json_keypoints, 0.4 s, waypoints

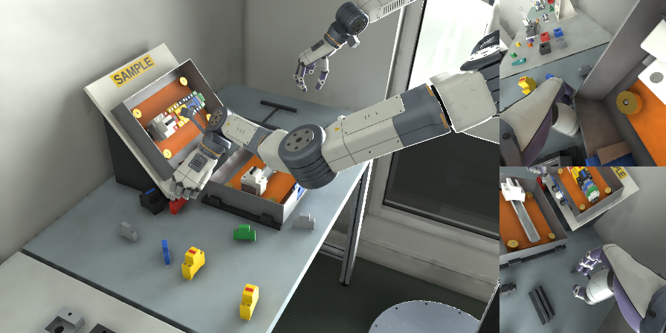R 590 -125 179, 0 0 -100, 77 64 -1, 26, tips 15 26 124, 24 67 125, 7 67 125, -10 40 66, -22 39 59. L 690 372 52, 40 6 -91, 15 -99 0, 13, tips 15 -27 124, 15 -65 126, 7 -44 68, -10 -40 60, -21 -40 54. Base. Camera -18 1062 837, 46 -66 -59, -82 -57 0
{"right": {"points": [590.2, -124.5, 298.7, 572.0, -139.8, 178.9, 607.6, -110.3, 178.6], "thumb": [14.7, 25.9, 124.1], "index": [23.6, 67.3, 125.4], "middle": [6.5, 67.2, 125.4], "ring": [-9.7, 40.1, 65.8], "little": [-21.7, 39.4, 59.5]}, "left": {"points": [642.0, 365.4, 161.3, 692.6, 356.1, 51.7, 687.8, 388.7, 51.7], "thumb": [15.1, -26.5, 124.2], "index": [14.9, -64.8, 125.5], "middle": [6.6, -44.1, 67.7], "ring": [-10.0, -39.8, 60.1], "little": [-21.2, -39.6, 54.4]}, "base": [0.0, 0.0, 0.000]}

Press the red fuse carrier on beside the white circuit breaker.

{"right": {"points": [590.3, -124.6, 298.4, 572.2, -139.9, 178.6, 607.7, -110.5, 178.3], "thumb": [14.5, 26.1, 124.4], "middle": [6.6, 67.4, 125.5], "ring": [-9.8, 40.1, 65.6], "little": [-21.3, 39.4, 58.9]}, "left": {"points": [620.4, 362.4, 181.0, 670.0, 359.3, 71.3, 667.1, 379.1, 71.3], "thumb": [17.0, -44.9, 118.7], "index": [18.1, -47.4, 120.2], "middle": [6.6, -44.2, 64.0], "ring": [-10.1, -41.0, 57.7], "little": [-21.3, -40.7, 51.8]}}
